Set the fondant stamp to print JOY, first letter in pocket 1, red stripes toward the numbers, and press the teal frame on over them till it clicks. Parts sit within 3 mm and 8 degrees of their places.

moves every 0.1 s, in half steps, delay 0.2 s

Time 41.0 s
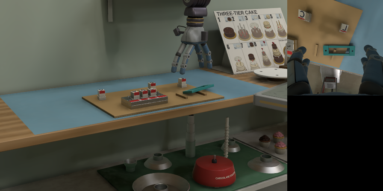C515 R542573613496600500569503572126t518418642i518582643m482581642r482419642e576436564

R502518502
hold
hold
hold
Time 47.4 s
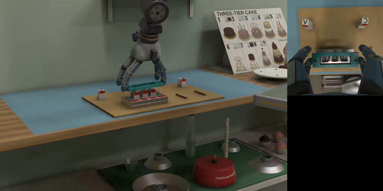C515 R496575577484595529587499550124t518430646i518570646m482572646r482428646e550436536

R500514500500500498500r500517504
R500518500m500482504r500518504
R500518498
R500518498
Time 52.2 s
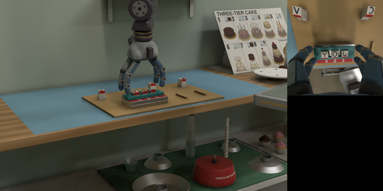C515 R497577574498599511587496549109t518436647i518560647m482560647r482439647e548440540

R500510498488500500500t500498500i500499500m500499500r500501500
R500508500494500501500t500500499
R502504500t500501500i500499500m500499500r500501500
Rt500507501i500491501m500491501r500509501
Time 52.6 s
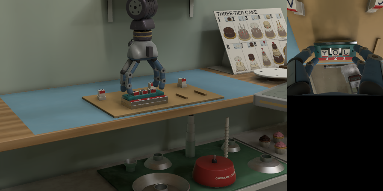C515 R498579573499600500587500549102t518438647i518556647m482556647r482444647e548442543

Rt500503500i500501500m500501500r500499500
Ri500502499r500498499
Ri500505499m500505499r500495499
hold
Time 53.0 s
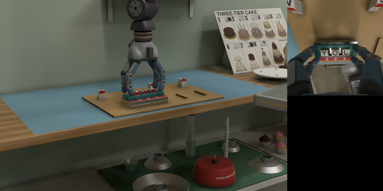C515 R498579573499600500587501549093t518443648i518552648m482552647r482448647e548442543

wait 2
R500502500
R500504500
R500506502
R498508502
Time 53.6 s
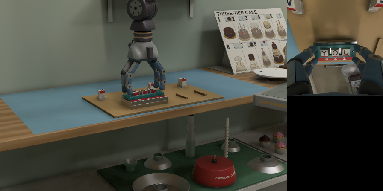C515 R498579573499600500587501549098t518443647i518557647m482557647r482443646e548442543

R498510502
R500512500
R502516500
R502524500
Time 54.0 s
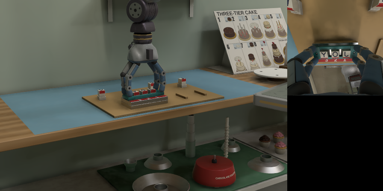C515 R498581574499600500587501549098t518443647i518557646m482557646r482443646e547444543

R502530500
R500532500
R502536500r500499501
R502538500m500499501r500499502
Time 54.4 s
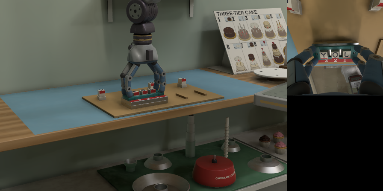C515 R498581574499600500587500549098t518443647i518557646m482558646r482443646e547444543

Ri500499502
Rm500498502
hold
Ri500498502r500498502
hold
R502540500500498500500
Rm500497501
Ri500498502r500497502
R502538500
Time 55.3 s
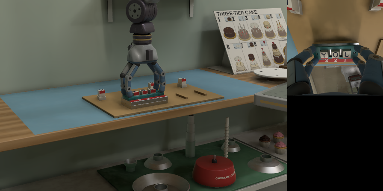C515 R497581574500600500587500549099t518443647i518558646m482558647r482444646e546444544

R502534500i500497502
R504526499
R504510499r500496501
R504490497502500502500t500498500i500500501m500500501r500494500
R509464495503500506500t500494500i500505501m500506500r500490499
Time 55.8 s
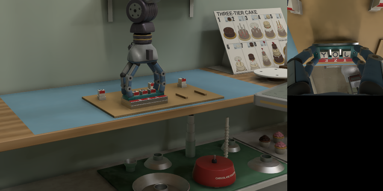C515 R498581574499600500587501549098t518443647i518557647m482557647r482443648e547444544

R513436492505498509500i500507499m500507499r500494499
R517422490508500511500r500498499
R518418487510500513500
R520420487510500515500r500502500
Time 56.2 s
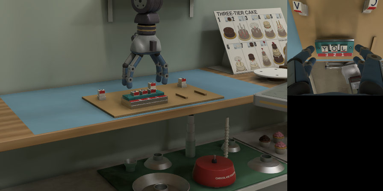C515 R500569572493600504587504549108t518437647i518562647m482562647r482435647e555434539

R518428487508500515500r500501500
R515446492506500511500
R509466495505500505500
R502484498
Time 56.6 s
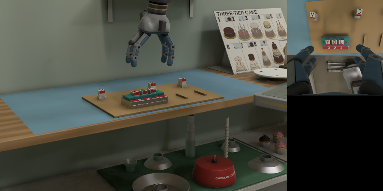C515 R503555570484598510586509549110t518437647i518563647m482563646r482437647e565424532

hold
hold
hold
hold
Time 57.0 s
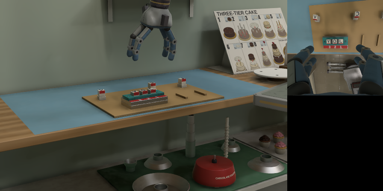C515 R504552570482598511586510550110t518437647i518563647m482563646r482437647e569421529

hold
hold
hold
hold
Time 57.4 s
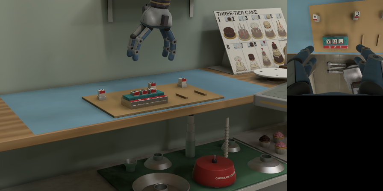C515 R504552570483598511586510550110t518437647i518563647m482563646r482437647e569421530

hold
hold
hold
hold
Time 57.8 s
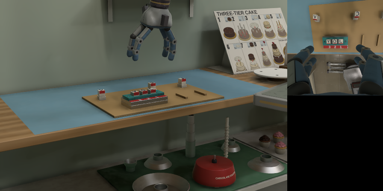C515 R504552570483598511586510550110t518437647i518563647m482563646r482437647e569421530

done
